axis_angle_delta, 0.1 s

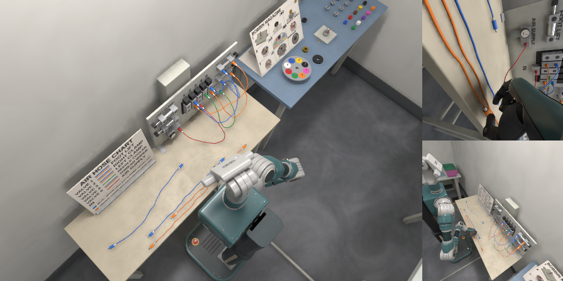R 224 -214 22, 0 -64 -77, 100 -1 1, 10, tips 17 30 107, 17 65 108, 6 44 74, -10 40 66, -21 39 60. Base. Camera -30 269 1702, 23 -31 -92, -73 -68 4

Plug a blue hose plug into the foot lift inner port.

position: -0.1 1.8 1.2; rotation: -0.99 0.08 -0.13 0.1; gripper: 1.0; thumb: 0.0 0.0 0.0; index: 0.0 0.0 0.0; middle: 0.0 -0.1 0.0; ring: 0.0 0.0 0.0; little: 0.0 0.0 0.0
base: 0.0 0.0 0.0
